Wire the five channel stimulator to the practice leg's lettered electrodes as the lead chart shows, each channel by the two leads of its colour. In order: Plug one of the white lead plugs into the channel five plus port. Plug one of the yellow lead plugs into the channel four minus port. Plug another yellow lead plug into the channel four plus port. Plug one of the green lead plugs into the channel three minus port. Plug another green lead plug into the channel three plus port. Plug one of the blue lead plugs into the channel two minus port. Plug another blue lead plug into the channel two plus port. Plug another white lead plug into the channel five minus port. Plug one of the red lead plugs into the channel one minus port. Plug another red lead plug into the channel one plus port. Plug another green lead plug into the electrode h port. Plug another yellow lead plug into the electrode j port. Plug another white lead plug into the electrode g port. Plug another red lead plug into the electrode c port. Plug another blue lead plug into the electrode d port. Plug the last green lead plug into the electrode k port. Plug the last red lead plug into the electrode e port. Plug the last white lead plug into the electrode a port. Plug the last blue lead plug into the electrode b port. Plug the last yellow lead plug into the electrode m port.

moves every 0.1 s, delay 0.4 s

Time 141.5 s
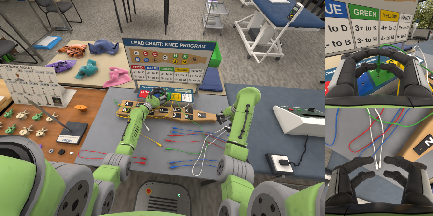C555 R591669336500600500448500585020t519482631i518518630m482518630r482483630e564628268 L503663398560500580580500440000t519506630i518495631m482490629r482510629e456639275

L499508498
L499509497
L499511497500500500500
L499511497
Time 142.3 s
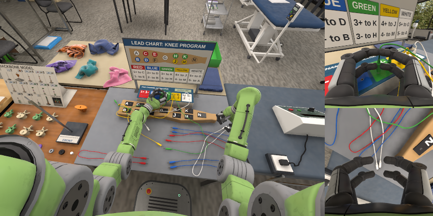C555 R591669337500600500448500585020t519482631i518518630m482518630r482483630e564628268 L503667399560499580580501440000t519506630i518495631m482490629r482510629e457640277

L499510496
L499505497
L499501499
L500498499
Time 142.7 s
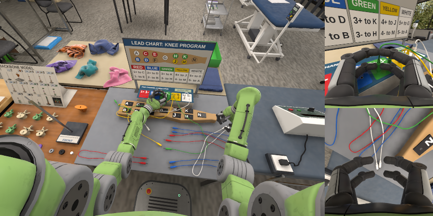C555 R591669337500600500448500585020t519482631i518518630m482518630r482483630e564628269 L503669399560499580580501440000t519506630i518495631m482490629r482510629e457640278

L500497499
L500497499
hold
hold
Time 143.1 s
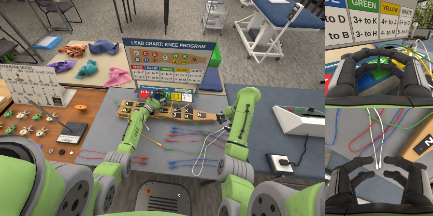C555 R591669337500600500448500585020t519482631i518518630m482518630r482483630e564628268 L503668399560500580580500440000t519506630i518495631m482490629r482510629e457640277

L500499499t500484487i500525478m500524482r500476482
L499501499t500494494i500512489m500513492r500488492
Lt500507499i500494497m500498499r500502499
Lt500511501i500487499m500492501r500508501
L500501500t500512502i500486500m500491501r500508501
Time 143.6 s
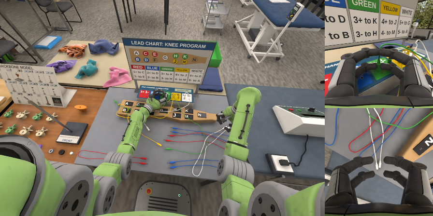C555 R591669336500600500448500585020t519482631i518518630m482518630r482483630e564628267 L503668398560500580580500440000t519506630i518495631m482490629r482510629e457640276

Lt500506502i500490502r500507502
L498499497t500501500i500497501m500498501r500502501
L495498492
L491496487m500501500
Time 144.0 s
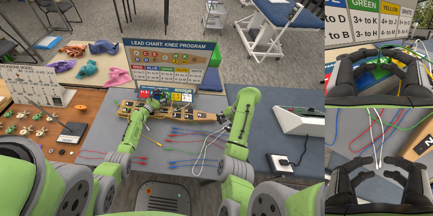C555 R591669337500600500448500585020t519482631i518518630m482518630r482483630e564628268 L503669398560500580580500440011t519515630i518488629m482486630r482514630e457640277

L487494482
L483492477
L483490473
L494486471500501500500
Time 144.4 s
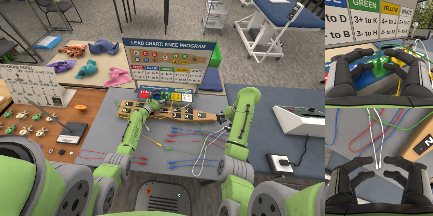C555 R591669336500600500448500585020t519482631i518518630m482518630r482483630e564628268 L502668397560500580580500440020t519518630i518482631m482482631r482518631e456641275

L508483470499504500500
L519489462496511501500
L525498453492518502500
L527505445486522506500r500502500e499494479
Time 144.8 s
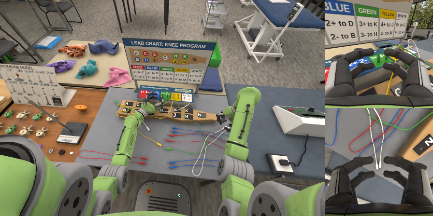C555 R591669337500600500448500585020t519482631i518518630m482518630r482483630e564628268 L495665387560501580580500440019t519518630i518482631m482482631r482518631e454642264

L527508440480524510500r500506501e499493484
Re500500500 L524510440475524515500r500509502e499488491
L520509447474521518500r500504501
L519511454474519522500r500501500
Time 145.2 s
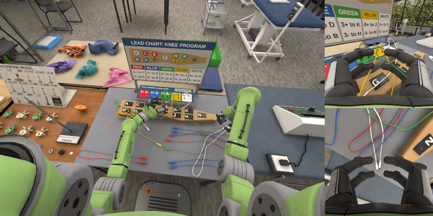C555 R591669336500600500448500585020t519482631i518518630m482518630r482483630e564627267 L504662370572509569569497428019t519517630i518482631m482482631r482511630e453640253

L518513458476518524500r500499500
L517511460479518527500
L516511458482517529500
L516511455486516532500
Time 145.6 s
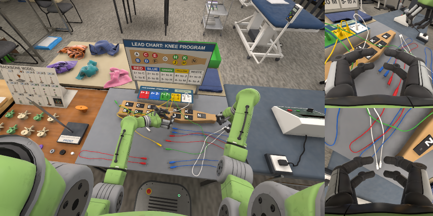C555 R591670337500600500448500585020t519482631i518518630m482518630r482483630e564629269 L514669348582544535547482414019t519517630i518482631m482482631r482518631e453638249

L516512453491516534500
L515514451498516534500
L514516449503516533500
L512517450507514528500
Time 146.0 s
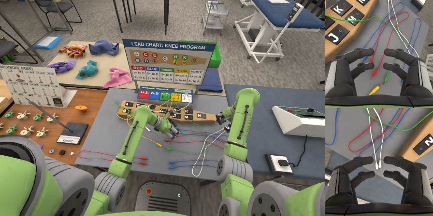C555 R591670336500600500448500585020t519482631i518518630m482518630r482483630e564629268 L521675328562579501536473411019t519518630i518482631m482482631r482518631e455632254

L509517454510512521500
L503516462507509512500
L499514473503506505500
L498508486
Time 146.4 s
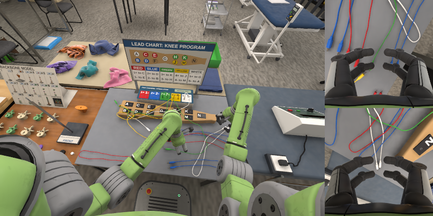C555 R591670337500600500448500585020t519482631i518518630m482518630r482483630e563629268 L526682308517598492526488404019t519518630i518482631m482482631r482518631e461627258

L499503495500501500500
hold
hold
L500509498500501500500
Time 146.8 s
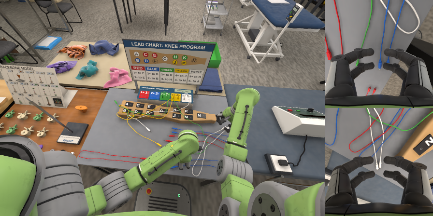C555 R591670337500600500448500585020t519482631i518518630m482518630r482483630e563629268 L526689295500600500516500401019t519518630i518482631m482482631r482518631e461628254

L500518497500502500500
L500520497
L500516499
L499512499
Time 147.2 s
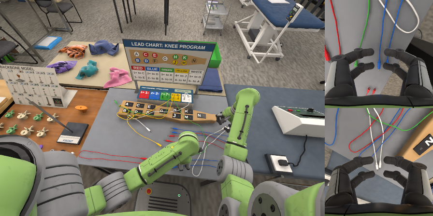C555 R591670337500600500448500585020t519482631i518518630m482518630r482483630e563629268 L527689294500600500515500401019t519518630i518482631m482482631r482517631e461628253

L497507499
L491503498
L484501497
L480500497
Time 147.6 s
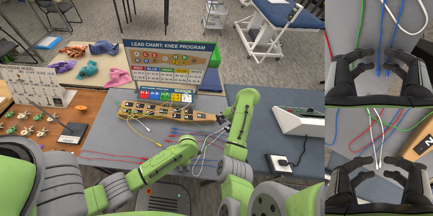C555 R591670337500600500448500585020t519482631i518518630m482518630r482483630e564629268 L527697293500600500514500401019t519518630i518482631m482482631r482517631e461630253

L481500497
L490500498
L500501499
L505502500
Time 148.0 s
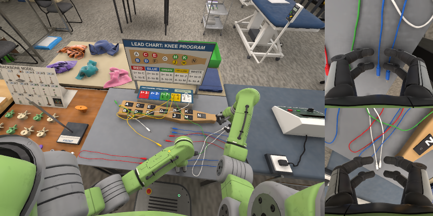C555 R591670337500600500448500585020t519482631i518518630m482518630r482483630e563629268 L522698293500600500514500401019t519518630i518482631m482482631r482517631e458631252

L504502500
hold
Lr500501500
hold
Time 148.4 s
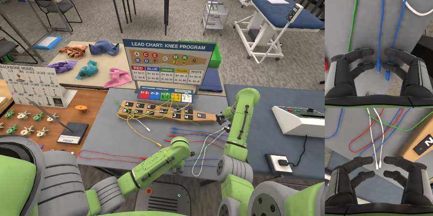C555 R591670337500600500448500585020t519482631i518518630m482518630r482483630e564629268 L520699293500600500514500401019t519518630i518482631m482482631r482517631e455631250

hold
hold
Lt499500501
hold
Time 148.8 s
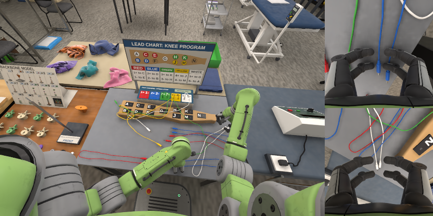C555 R591670337500600500448500585020t519482631i518518630m482518630r482483630e564629268 L521699293500600500513500401019t519517630i518482630m482483630r482517630e456631251

Lt500495500i500505500m500504500r500496500
hold
Li500505500m500505500r500496500
Lt500497500i500505500m500504500r500496500
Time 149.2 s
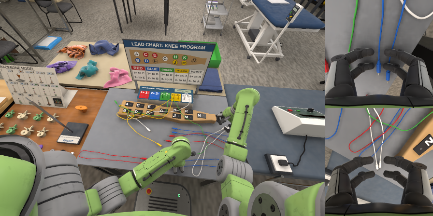C555 R591670337500600500448500585020t519482631i518518630m482518630r482483630e564629268 L521699293500600500513500401019t518517630i518482630m482483630r482517630e456631251

Lt500497500i500505500m500504500r500496500
Lt500497500i500505500m500504500r500496500
Lt500497500i500505500m500499500r500501500
Lt500496500i500505500
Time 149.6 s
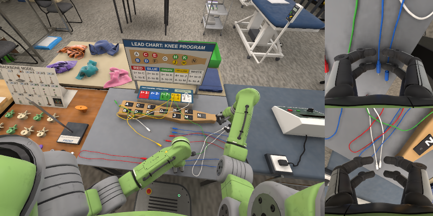C555 R591670337500600500448500585020t519482631i518518630m482518630r482483630e564629268 L521699293500600500513500401009t518513630i518487630m482487630r482514630e456631251

Lt500496500i500505500m500499500r500501500
Lt500496500i500505500
Lt500501500i500503500
Lt500493495i500511493m500511495r500490495
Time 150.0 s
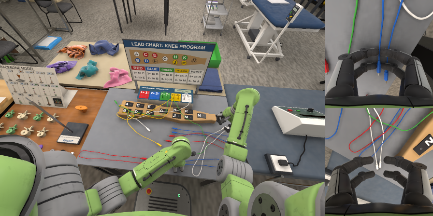C555 R591670337500600500448500585020t519482631i518518630m482518630r482483630e564629268 L521699293500600500514500401000t518509630i518493630m482488630r482513630e456631251

Lt500486489i500521483m500521486r500479487
Lt500480484i500527475m500526479r500473480
Lt500481485i500527476m500525480
Li500527477m500525481r500475481
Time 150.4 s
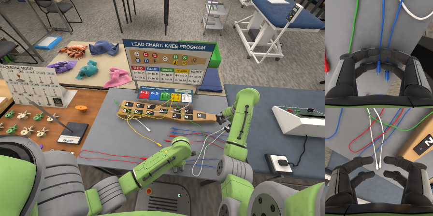C555 R591670337500600500448500585020t519482631i518518630m482518630r482483630e564629268 L521699293501600500514500401000t518509631i518495631m482488630r482513630e456631251

hold
hold
L499498499
L499493499
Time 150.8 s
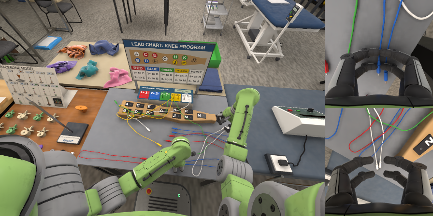C555 R591670337500600500448500585020t519482631i518518630m482518630r482483630e564629268 L521699293500600500514500401000t518507630i518496630m482491629r482511629e456631251

L499484500t500481485
L499476501
L498469506500498500500
L496465514499494499500r500474481
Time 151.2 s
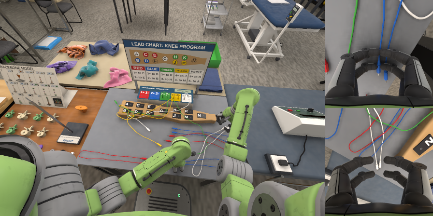C555 R591670337500600500448500585020t519482631i518518630m482518630r482483630e564629268 L520698292500600500514500401000t518507630i518496630m482491629r482511629e456631250

L491463529496490495500e507492508
L487465543493487490500
L484468554492485482500m500526481
L481471558493484475500
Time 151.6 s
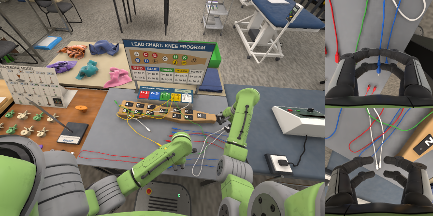C555 R591670337500600500448500585020t519482631i518518630m482518630r482483630e564629268 L520687295501600500516500401000t518507630i518496630m482491629r482511629e456628251

L480476559497485470500t500481485
L480480559503486467500
L480483558510487467500m500526480
L481485558515487468500
